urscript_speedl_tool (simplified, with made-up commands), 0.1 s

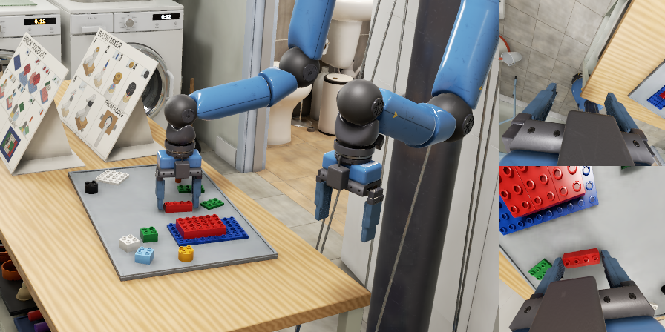R -115 778 1667, 0 100 0, -97 0 -26, 73. L 209 601 1244, 0 100 0, -70 0 72, 94. Base. Camera 808, 3 38 93, 100 -7 0

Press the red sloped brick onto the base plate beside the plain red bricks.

right: speedl(in_tool([0.000, 0.001, 0.004, 0.01, 0.00, -0.04]), a=5)
right: rq_move(115)
left: speedl(in_tool([0.000, 0.000, 0.000, 0.00, 0.00, 0.00]), a=5)
left: rq_move(0)
set_base([0.000, 0.000, 0.00])
